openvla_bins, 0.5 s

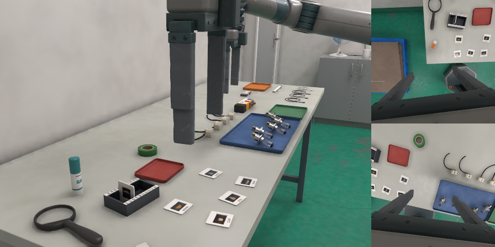R 136 -119 1032, 0 96 29, 35 -28 90, 128. L 22 -7 464, 0 96 29, 34 -28 90, 128. Camera 1207, 0 -96 -29

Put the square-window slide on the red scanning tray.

128 128 128 128 128 128 255 129 161 138 128 128 128 255
